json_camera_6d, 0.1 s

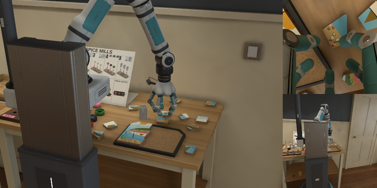R 104 76 1597, 0 93 38, 99 6 -15, 59, tips 0 -38 146, 36 -11 146, 22 30 146, -22 30 146, -36 -11 146. Base. Camera 781, -1 -92 -40
{"arm": {"position": [0.104, 0.076, 1.597], "rotation": [0.163, -0.374, 0.913, 0.987, 0.057, -0.152], "gripper": 0.059, "thumb": [0.000, -0.038, 0.146], "index": [0.036, -0.011, 0.146], "middle": [0.022, 0.030, 0.146], "ring": [-0.022, 0.030, 0.146], "little": [-0.036, -0.011, 0.146]}, "base": [0.000, 0.000, 0.000]}

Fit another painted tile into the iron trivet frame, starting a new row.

{"arm": {"position": [0.158, 0.067, 1.624], "rotation": [0.163, -0.376, 0.912, 0.987, 0.051, -0.155], "gripper": 0.064, "thumb": [0.000, -0.040, 0.147], "index": [0.038, -0.012, 0.147], "middle": [0.024, 0.032, 0.147], "ring": [-0.024, 0.032, 0.147], "little": [-0.038, -0.012, 0.147]}, "base": [0.000, 0.000, 0.000]}
